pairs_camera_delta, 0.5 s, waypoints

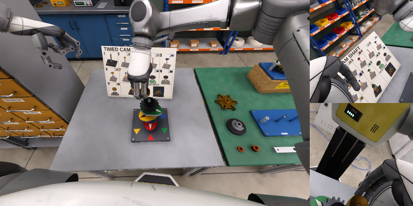R -39 -46 459, -1 59 80, -23 78 -58, 34, tips 14 25 134, 25 75 136, 6 75 135, -11 46 60. L -292 -141 414, 19 68 70, -54 67 -51, 34, tips 14 -16 125, 16 -86 126, 7 -47 80, -11 -44 71. Base. Head 5 53. Camera 616, 0 -60 -80

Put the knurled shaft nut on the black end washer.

R: position x=+11 y=+11 z=+13 grip=-15 thumb thumb_x=-2 thumb_y=+29 thumb_z=-9 index index_x=-2 index_y=-15 index_z=-4 middle middle_x=-1 middle_y=-15 middle_z=-6 ring ring_x=+0 ring_y=+0 ring_z=+0 | L: position x=+0 y=+0 z=+0 rotation rx=+0.0 ry=-0.1 rz=+0.0 grip=-1 thumb thumb_x=-1 thumb_y=+0 thumb_z=+0 index index_x=+0 index_y=+0 index_z=+1 middle middle_x=+0 middle_y=+0 middle_z=+0 ring ring_x=+0 ring_y=+0 ring_z=+0 | head pan=+0.1 tilt=+0.0
